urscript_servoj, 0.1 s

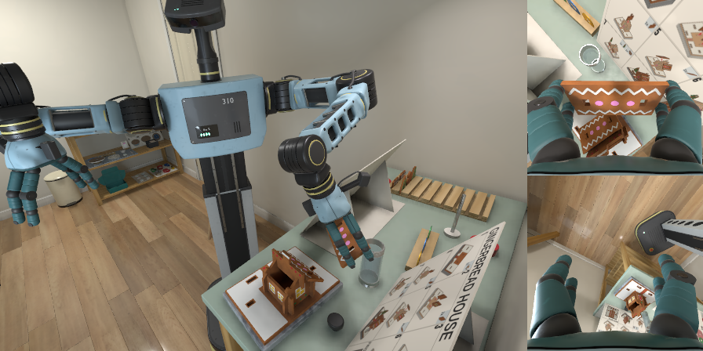R joints 111 82 -88 115 103 -110 -114, 383 -361 363, 0 0 -100, -86 50 0, 112, tips 19 -66 131, 19 66 131, -19 66 131, -19 -66 131. L joints 100 29 -107 86 -100 96 43, 540 208 226, 10 43 -90, 97 -23 0, 112, tips 19 71 128, 19 -72 128, -19 -69 129, -19 69 130. Torso joints 811. Base. Camera 919 -50 606, -87 19 -45, 25 96 -8
servoj([1.9458, 1.4237, -1.5295, 2.0081, 1.8007, -1.9180, -1.9890]) # right
rq_move(0) # right
set_thumb([0.019, -0.066, 0.131]) # right
set_index([0.019, 0.066, 0.131]) # right
set_middle([-0.019, 0.066, 0.131]) # right
set_ring([-0.019, -0.066, 0.131]) # right
servoj([1.7406, 0.5009, -1.8722, 1.5047, -1.7414, 1.6747, 0.7508]) # left
rq_move(0) # left
set_thumb([0.019, 0.071, 0.128]) # left
set_index([0.019, -0.072, 0.128]) # left
set_middle([-0.019, -0.069, 0.129]) # left
set_ring([-0.019, 0.069, 0.130]) # left
set_torso([0.811])
set_base([0.000, 0.000, 0.0000])

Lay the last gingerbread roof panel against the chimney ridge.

servoj([1.9454, 1.4241, -1.5297, 2.0066, 1.8017, -1.9173, -1.9905]) # right
servoj([1.6569, 0.2946, -1.7926, 1.2764, -1.6160, 1.7176, 1.0434]) # left
rq_move(1) # left
set_thumb([0.019, 0.065, 0.131]) # left
set_index([0.019, -0.064, 0.131]) # left
set_middle([-0.019, -0.064, 0.132]) # left
set_ring([-0.019, 0.063, 0.132]) # left
set_base([0.000, 0.000, -0.0001])
